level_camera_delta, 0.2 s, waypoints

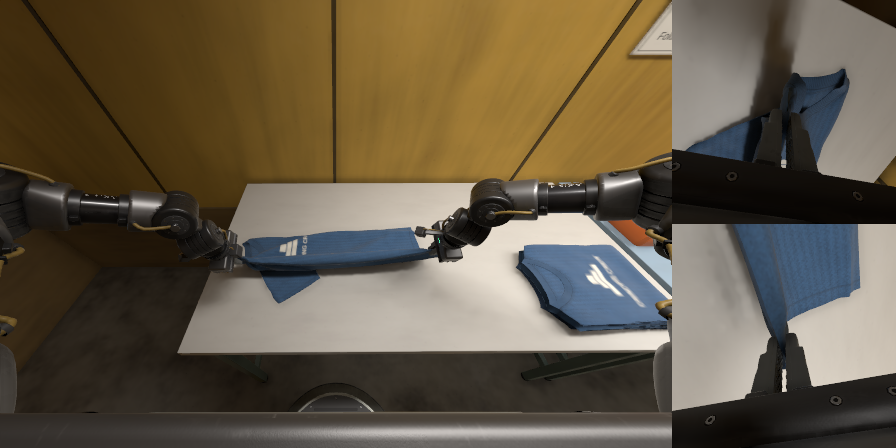R 311 591 417, 1 94 34, -4 -34 94, 6. L -311 604 391, 1 94 34, -4 -34 94, 6. Base. Head 0 48. Camera 1505, 0 74 67, 100 0 0

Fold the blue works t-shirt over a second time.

R500521476505500500501 L500518477504500500501 B500500500
